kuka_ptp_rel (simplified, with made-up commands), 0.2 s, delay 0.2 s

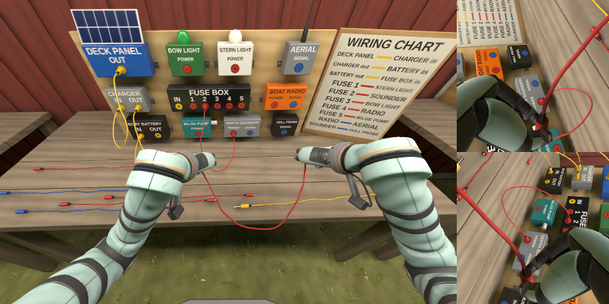R joints 33 41 -3 138 80 -114 7, 467 -221 225, 60 -31 -74, 44 90 -1, 2, tips 8 30 103, 13 51 105, 6 38 53. L joints 44 13 -25 135 62 -140 26, 455 80 217, 58 35 -74, -51 86 1, 3, tips 13 -28 104, 13 -49 105, 6 -38 52. Torso joints 233. Base. Head 0 36. Camera 151 -3 562, 72 0 -70, 0 -100 0

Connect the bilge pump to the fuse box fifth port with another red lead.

R: PTP_REL {A1 -0.67, A2 0.30, A3 0.82, A4 0.52, A5 0.39, A6 0.26, A7 -0.26}
R: GRIP(0.0)
L: PTP_REL {A1 0.23, A2 -0.74, A3 -0.43, A4 0.23, A5 0.12, A6 -1.39, A7 0.80}
L: GRIP(0.0)
SET_base({forward 30.4, left 32.9, turn_left 0.00})
